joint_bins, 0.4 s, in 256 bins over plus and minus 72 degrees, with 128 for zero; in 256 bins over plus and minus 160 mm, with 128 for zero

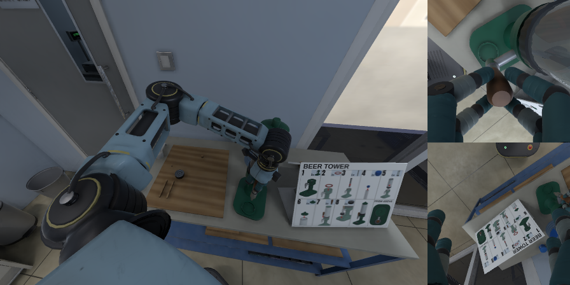R joints -13 147 51 88 -32 108 132, 364 -192 613, 0 0 -100, 0 100 0, 112, tips 19 -66 131, 19 66 131, -19 66 131, -19 -66 131. L joints 101 39 -106 115 -96 79 67, 441 123 244, 15 6 -99, 98 -16 14, 10, tips 18 14 131, 19 -13 130, -19 -13 130, -19 12 131. Torso joints 780. Base. Head 41 42. Camera 115 55 706, 55 49 -68, 66 -75 0

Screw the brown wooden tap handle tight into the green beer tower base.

128 128 128 129 128 128 128 255 128 128 128 128 128 128 128 128 128 128 128 128 125 128 130 128 127 130 213 16 128 124 128 128 132 128 128 132 128 128 124 128 129 128 128 128 128 128
